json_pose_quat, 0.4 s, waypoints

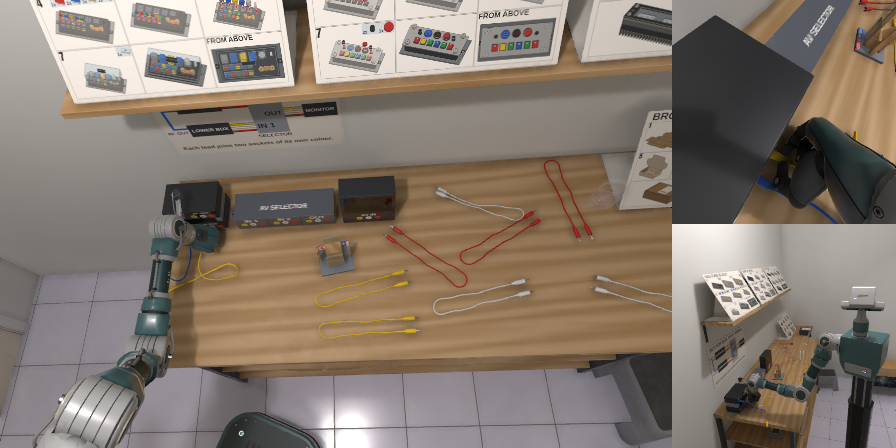R 315 -625 20, 48 -2 -88, -81 -41 -43, 0, tips 18 35 106, 19 56 107, 6 45 63, -10 43 56, -22 42 51. Base. Camera -384 -316 1276, 24 -35 -91, -92 -37 -10
{"arm": {"position": [0.315, -0.625, 0.020], "rotation": [0.125, -0.811, 0.530, -0.213], "gripper": 0.000, "thumb": [0.018, 0.035, 0.106], "index": [0.019, 0.056, 0.107], "middle": [0.006, 0.045, 0.063], "ring": [-0.010, 0.043, 0.056], "little": [-0.022, 0.042, 0.051]}, "base": [0.000, 0.000, 0.000]}

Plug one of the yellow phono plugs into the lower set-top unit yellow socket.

{"arm": {"position": [0.320, -0.629, 0.021], "thumb": [0.021, 0.055, 0.094], "index": [0.023, 0.037, 0.094], "ring": [-0.011, 0.042, 0.056], "little": [-0.021, 0.041, 0.052]}}
